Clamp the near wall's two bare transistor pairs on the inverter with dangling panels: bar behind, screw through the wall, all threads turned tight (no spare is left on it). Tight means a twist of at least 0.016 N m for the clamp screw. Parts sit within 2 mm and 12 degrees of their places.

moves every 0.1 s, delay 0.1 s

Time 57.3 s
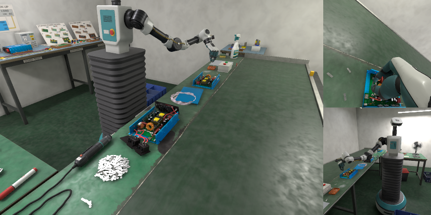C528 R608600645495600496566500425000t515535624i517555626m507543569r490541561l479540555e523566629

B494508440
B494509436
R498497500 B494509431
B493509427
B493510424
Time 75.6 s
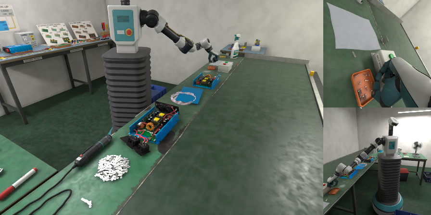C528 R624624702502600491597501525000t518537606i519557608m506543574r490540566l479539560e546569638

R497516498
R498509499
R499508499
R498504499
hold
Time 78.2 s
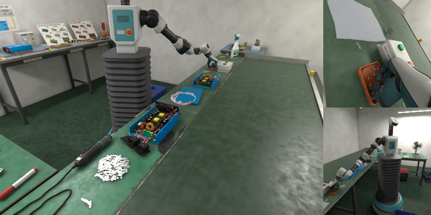C528 R623635701498600491598503520000t518537606i519557608m506543574r490540566l479539560e542572644

R498500499
hold
R499499499
R499499499499500500500
R499500499
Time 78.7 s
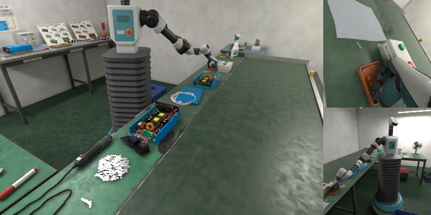C528 R623636701498600491598503520000t518537606i519557608m506543574r490540566l479539560e541572645

hold
R498500499
R498497499i500501501
hold
hold
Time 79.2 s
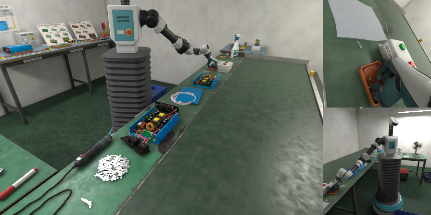C528 R623636701498599490598504520000t518537606i519557608m506543574r490540566l479539560e541572646

R499498499
hold
Ri499501500
hold
hold
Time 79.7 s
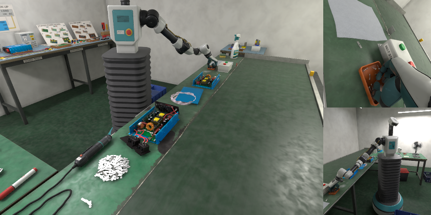C528 R623636701498599490598504520000t518537606i519557608m506543574r490540566l479539560e541572646

hold
Rt500504500i500495500
Ri501495500
Rt500504500i501495500
Rt500501499i500499499
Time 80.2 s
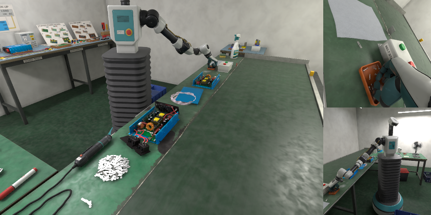C528 R623636701498599490598504520000t517539607i519555608m506543574r490540566l479539560e541572646

Rt501503497i501497497m500500498r500500498l500500498
Rm500500497r500500497
Rt501504498i501496498m500500497l501500497
Rm500500497r500500497
Rm500500497r500500497l501501497
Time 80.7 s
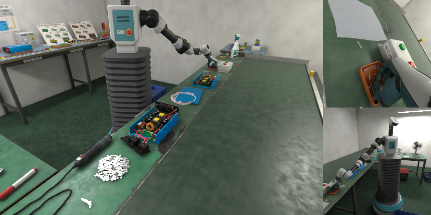C528 R623636701498599490598504520000t518539606i520554608m507543572r490540564l479539558e541572646

Ri500496498m500500497r500500497
hold
Rm500500497r500501498l500500498
hold
hold
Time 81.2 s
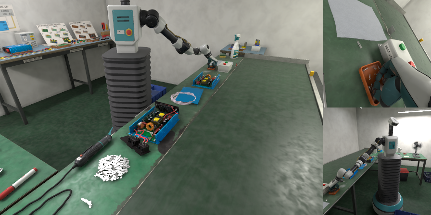C528 R623636701498599490598504520000t518539606i519554608m507543567r491540560l479540554e541572646

Rm500501498r499501498l500501499
R498497499
R498495499
R499493499
R499490499
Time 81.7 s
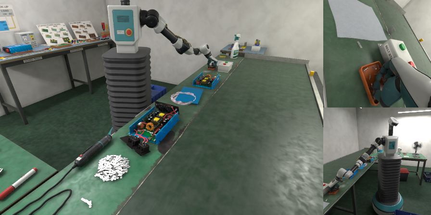C528 R623636701498599490598504520000t518539606i519554608m507544564r490542557l479541552e541572645

R498490498
R498489498
R498490499
R499489500
R499491499
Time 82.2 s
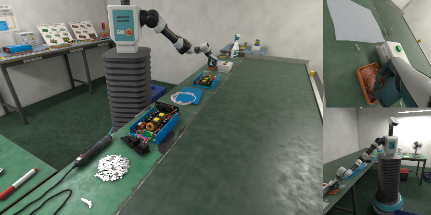C528 R623632701498599490598504520000t518539606i519554608m507544564r490542557l479541552e542572643

hold
hold
hold
R496484498498495502500
R492470498496491504500
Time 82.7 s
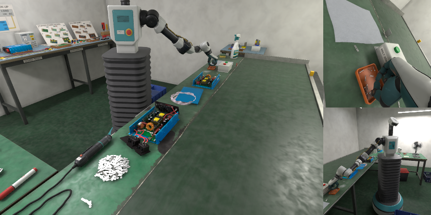C528 R623631701498599490598504520000t518539606i519554608m507544564r490542557l479541552e543571642

R490462498495488506500
R490463498495488506500
R490463499495487506500
R490464499495487506500
R490467499495486506500
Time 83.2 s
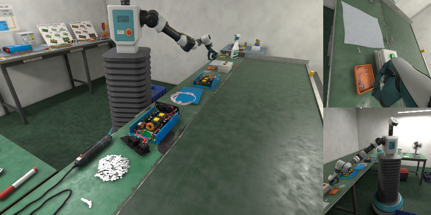C528 R619615701493598481592514537000t518539606i519554608m507544564r490542557l479541552e550564635

R490473499495486506500
R489484499496487506500
R489492500497486506500
R490497499497486506500
R490498500497485505500
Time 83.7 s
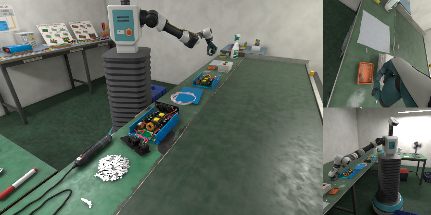C528 R614605700489595472579526556000t518539606i519554608m507544564r490542557l479541552e555557632

R489499500497485505500
R489498500498485505500
R489498500498485505500
R489498500498485505500
R488498500499484505500
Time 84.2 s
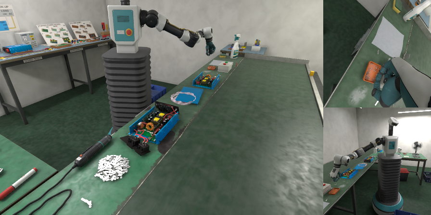C528 R609605700489593464559535573000t518539606i519554608m507544564r490542557l479541552e556555632

R489498500499484504500
R489498500499484504500
R488499501500484504500
R489498501500483504500
R489498501500483504500
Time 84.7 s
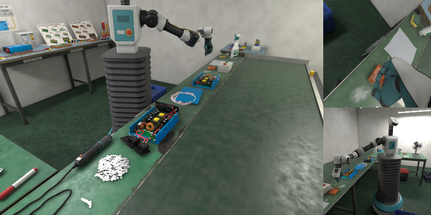C528 R604605701493591460533540585000t518539606i519554608m507544564r490542557l479541552e556554632

R488498501501483504500
R488498501501483504500
R489497501502483504500
R489498501502483504500
R489498501502482503500
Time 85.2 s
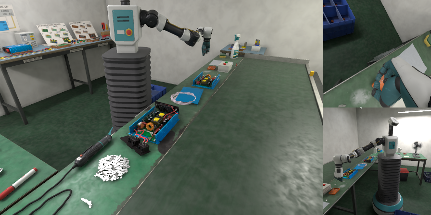C528 R599605702499591460504540591000t518539606i519554608m507544564r490542557l479541552e557554632

R488498501502482503500
R488497502503482503500
R488497502504482503500
R489497502504482503500
R489498501504482503500
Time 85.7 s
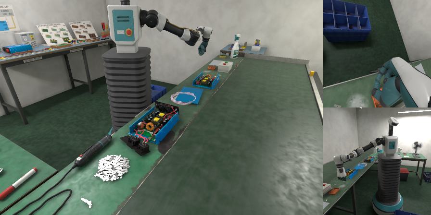C528 R594605703507593465473536589000t518539606i519554608m507544564r490542557l479541552e557553632

R488498502504483503500
R487498502504482503500
R487498502505482503500
R488498502506482503500
R488498501506482503500
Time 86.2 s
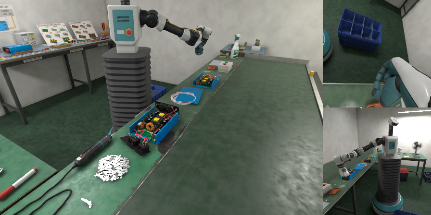C528 R589605705512596475444527578000t518539606i519554608m507544564r490542557l479541552e557553632

R488498502506482503500
R487498502506482502500
R487498503507482502500
R487498502508481502500
R487498502508481503500
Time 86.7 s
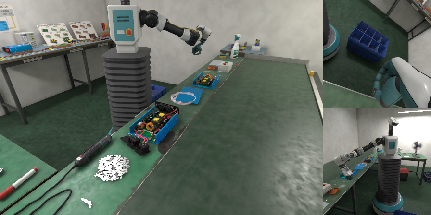C528 R584605707513599489421517559000t518539606i519554608m507544564r490542557l479541552e557553632

R486498502508482503500
R486498503508482503500
R486500502508482502500
R486502502508483502500
R490502501506489502500
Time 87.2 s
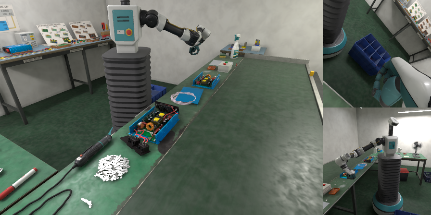C528 R577605709509599507406507532000t518539606i519554608m507544564r490542557l479541552e557553633

hold
hold
hold
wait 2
B500500497
B499501492
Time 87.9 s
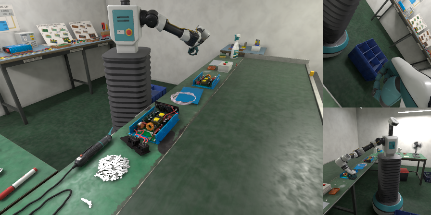C528 R575606710506599513403503523000t518539606i519554608m507544564r490542557l479541552e556554633

B498502485
B497502479
B497503474
B496504468
B495504462
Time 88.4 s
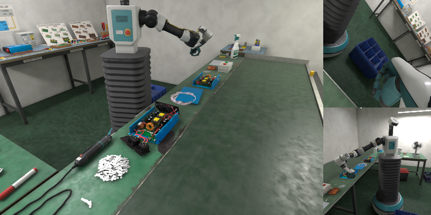C528 R579606700507599513404503529000t518539606i519554608m507544564r490542557l479541552e556554624

B495504457
B495505452
B494506446
R498498499 B493506442
B493507438
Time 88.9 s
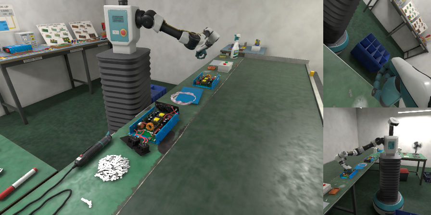C528 R589606671509599511411503546000t518539606i519554608m507544564r490542557l479541552e552554601

B492507435
B492508430
B491508427
B491509424
B491509421
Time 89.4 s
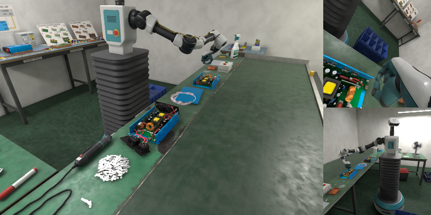C528 R592606627512599508426503567000t518539606i519554608m507544564r490542557l479541552e539554568

B491509420
B491509419
B490509417
B490509415
B490510415
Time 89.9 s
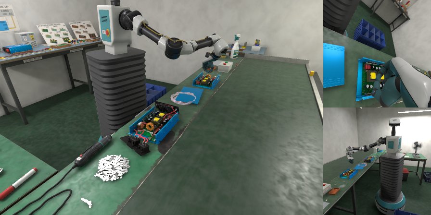C528 R582606574514599504450503586000t518539606i519554608m507544564r490542557l479541552e513554535

B491510417
B491509416
R499498501499500500500 B490509417
B490509419
B491509420
